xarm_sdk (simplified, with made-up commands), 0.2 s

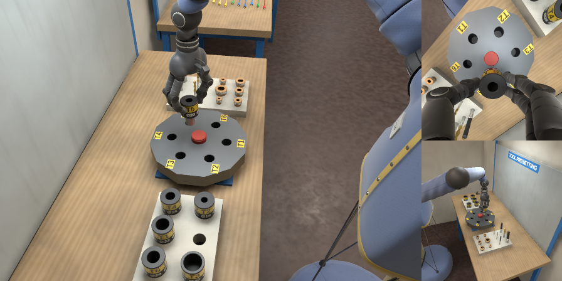R 694 -99 194, 1 2 -100, 57 82 2, 44, tips 0 -34 176, 15 33 178, -15 33 178. Base. Camera 360 629 805, 25 -67 -70, -94 -34 0
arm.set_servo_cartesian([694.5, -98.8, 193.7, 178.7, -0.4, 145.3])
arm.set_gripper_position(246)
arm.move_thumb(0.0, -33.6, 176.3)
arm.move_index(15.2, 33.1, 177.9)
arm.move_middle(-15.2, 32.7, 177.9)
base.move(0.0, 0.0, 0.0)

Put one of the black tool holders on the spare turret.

arm.set_servo_cartesian([711.5, -133.1, 184.2, 178.7, 0.1, 145.2])
arm.set_gripper_position(162)
arm.move_thumb(0.0, -9.8, 168.4)
arm.move_index(15.2, 13.3, 172.0)
arm.move_middle(-15.2, 13.0, 172.0)
base.move(0.0, -0.1, 0.0)
